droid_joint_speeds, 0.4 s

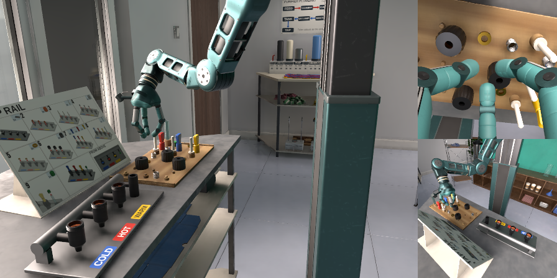R joints 36 24 79 42 -105 94, 466 -188 113, 0 1 -100, -48 -88 -1, 21, tips 0 -19 153, 16 9 152, -16 10 152. Torso joints 741. Base. Camera 43 930 439, 18 -94 -29, -98 -18 -3

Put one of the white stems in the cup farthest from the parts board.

[0.27, 0.46, -0.81, -0.08, 0.05, -0.50, 0.85, 0.000, 0.000, 0.000, 0.000, 0.000, 0.000, 0.000, 0.000, 0.000, 0.000, 0.000, 0.000, 0.000]
